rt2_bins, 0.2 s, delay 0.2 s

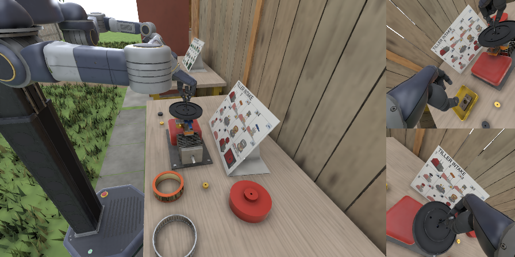R 501 9 288, 0 0 -100, 100 1 0, 0, tips 15 38 124, 16 54 126, 6 44 65, -10 42 58, -22 41 52. L 459 312 322, 0 0 -100, -91 41 0, 22, tips 15 -21 124, 16 -72 125, 6 -43 74, -10 -40 66, -21 -40 59. Base. Camera 380 -688 606, 18 81 -56, 98 -20 1

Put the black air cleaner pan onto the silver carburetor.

0 128 128 128 128 128 128 255 128 128 128 128 128 128 128 128 128 128 128 128 128 128 128 128 128 128 128 128 128 198 128 128 128 128 128 128 128 128 128 128 128 128 128 128 128 128 128 128
